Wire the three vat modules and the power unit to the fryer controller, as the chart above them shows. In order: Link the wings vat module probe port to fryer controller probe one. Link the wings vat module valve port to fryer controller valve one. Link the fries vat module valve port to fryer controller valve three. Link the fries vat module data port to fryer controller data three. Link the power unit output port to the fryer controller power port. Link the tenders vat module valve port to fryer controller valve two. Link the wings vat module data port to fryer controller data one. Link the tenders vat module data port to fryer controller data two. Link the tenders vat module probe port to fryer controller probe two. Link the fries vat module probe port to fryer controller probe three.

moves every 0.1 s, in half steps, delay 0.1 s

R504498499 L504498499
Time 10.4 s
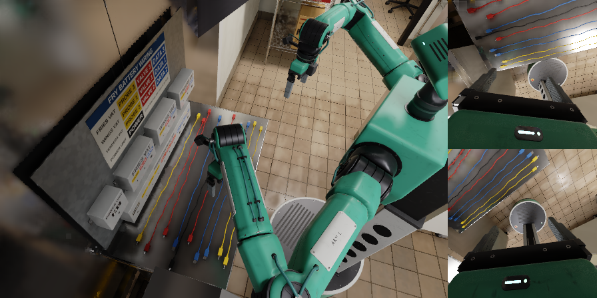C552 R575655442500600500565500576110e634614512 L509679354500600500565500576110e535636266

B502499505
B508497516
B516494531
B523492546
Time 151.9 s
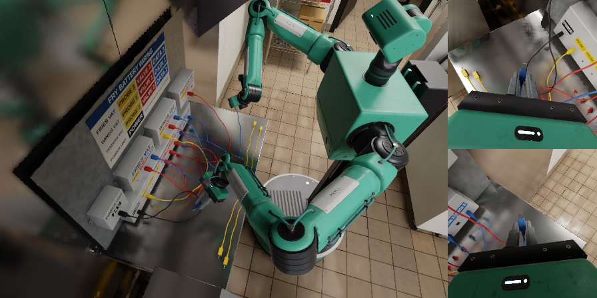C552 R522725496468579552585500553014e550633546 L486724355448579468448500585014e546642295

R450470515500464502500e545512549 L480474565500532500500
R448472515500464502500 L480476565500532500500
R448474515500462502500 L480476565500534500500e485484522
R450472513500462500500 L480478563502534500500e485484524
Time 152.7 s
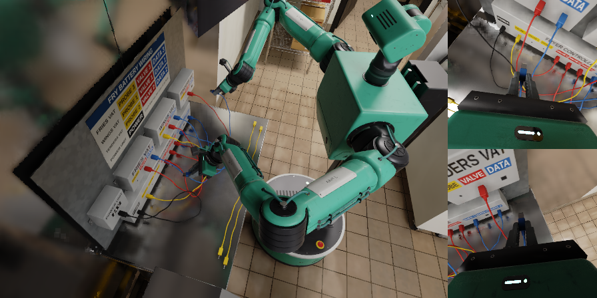C552 R498712503444579525540500591014e571633565 L476714385438579500500500600014e539635306

R442490513500480500500 L498490564502532500500
R440496516500490500500 L503498558500530500500
R446502513500496502500 L507504548500522500500e487500524
R460502511 L507508532502514500500e490500518
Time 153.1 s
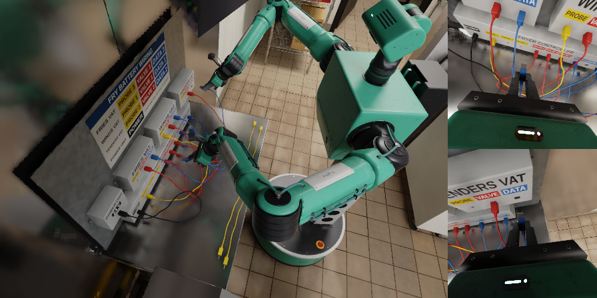C552 R485711507441579518529500596014e571633565 L475713399440579514522500597014e536635311

R478500507 L506506516500508500500
R492498500500500500500 L504500504500504500500
hold
hold
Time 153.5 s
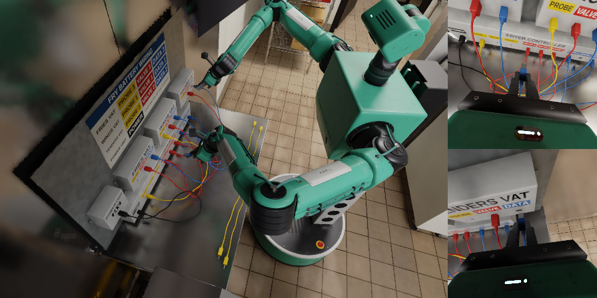C552 R480712508441579517528500596014e569633564 L475714402441579517528500596014e535635312

L502500498
hold
hold
R504498500
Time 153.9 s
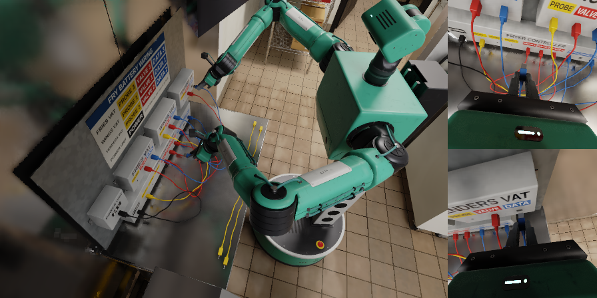C552 R480712508441579517528500596014e569633564 L475714402441579517528500596014e535635312

hold
R502498500
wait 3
R500498498
R496498498502500498500
R492496500
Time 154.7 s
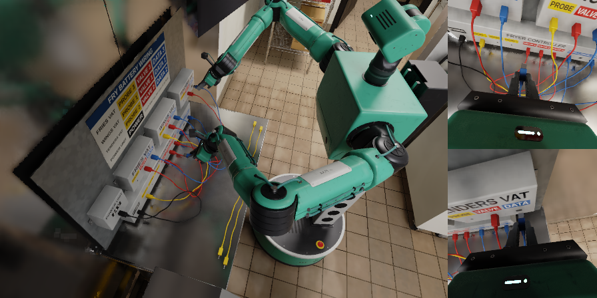C552 R480712508441579517528500596014e569633564 L475714402441579517528500596014e535635312

R492496500
R492498500
R492498502e492496494
R492498504e492496494
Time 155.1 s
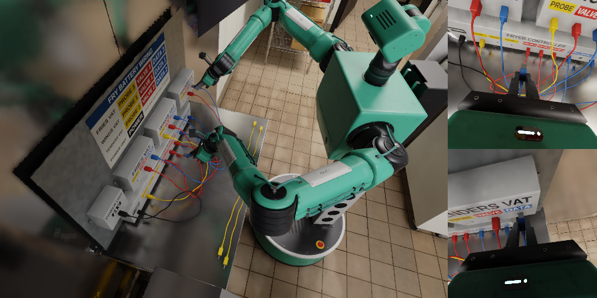C552 R478712508442579518528499596014e568633563 L475714402441579517528500596014e535635312

R490500504e492498494
R488500504e492500494
R488498504e492500494
R488498504e492500494
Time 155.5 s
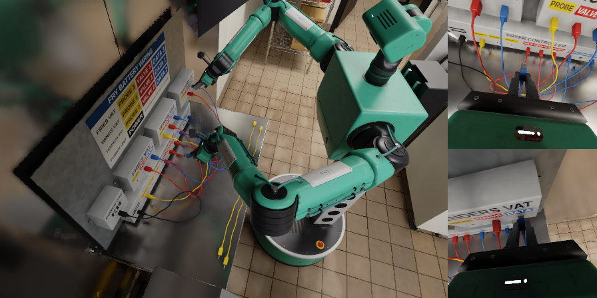C552 R476712509442579517528499596014e567632562 L476714402441579517528500596014e535635312

R484500506500500502500e492502494
R482500506
R482500506
hold
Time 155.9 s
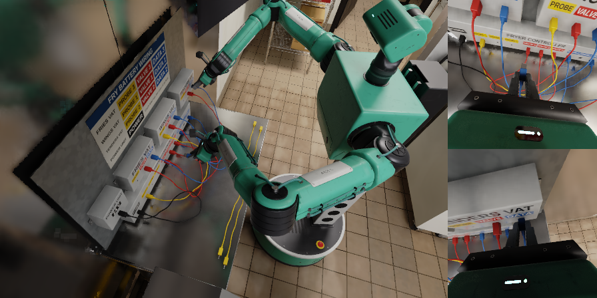C552 R475712509442580517528499596014e566632562 L476714402441579517528500596014e535635312

hold
hold
R496498504
R506498500
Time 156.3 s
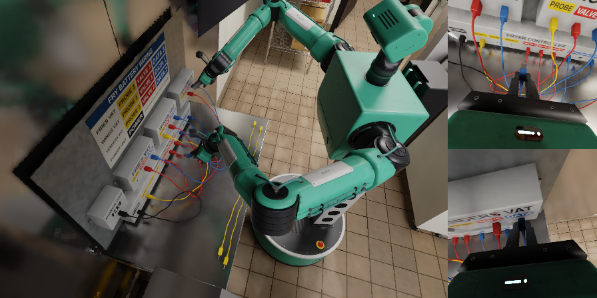C552 R475712509442580517528499596014e567632562 L476714402441579517528500596014e535635312

hold
R506498498
hold
hold
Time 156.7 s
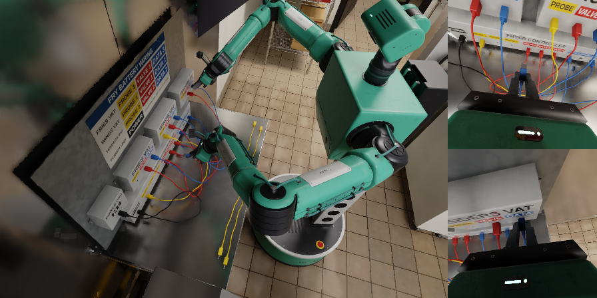C552 R475712509441579517528500596014e567633562 L475714402441579517528500596014e535635312

R506498500500500500514
hold
hold
R502496498
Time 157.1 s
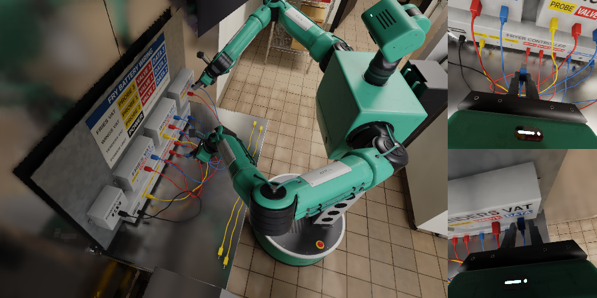C552 R476712509441579517528500596028e568633563 L475714402441579517528500596014e535635312

hold
R508492496
R518488494
R538482489
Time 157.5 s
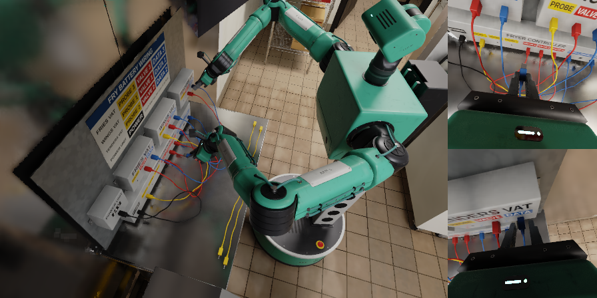C552 R477711509441579517528500596028e568632563 L475714402441579517528500596014e535635312

R556478485
R574478488
R586480498e547496529 L504498500
R591480522e567500536 L506498512
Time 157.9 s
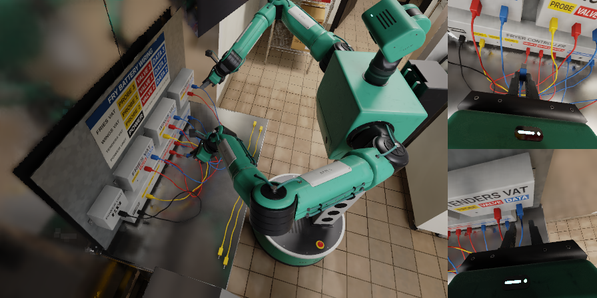C552 R487707507441579517528500596028e574632567 L475714402441579517528500596014e535635312

R587478542e591524550 L513496528
R584476558e609544551 L521496553
R580476566 L528494577
R568480558 L532494593
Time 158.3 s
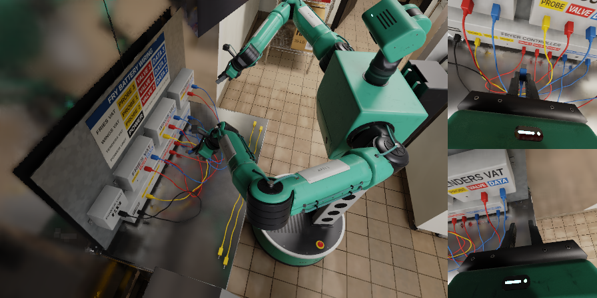C552 R509702516441579517528500596028e601639579 L478714411441579517528500596014e531635321

R553482545 L537496597e470506587
R533488525 L537496597e474500591
R516494510 L535494597e478506593
R506496502 L528498597e482512596
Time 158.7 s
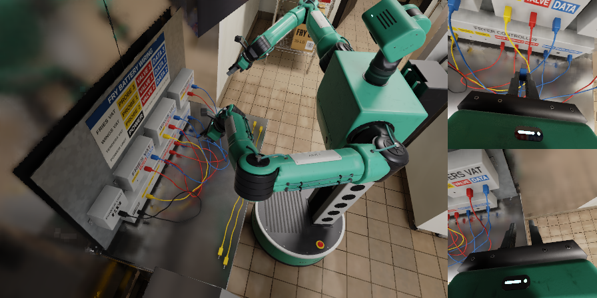C552 R518699525441579517528500596028e615644582 L486713433441579517528500596014e525636341

L522502597e488512596
L508508596e492522594
L492514590e496528590
Re494496500 L478520581e502528582
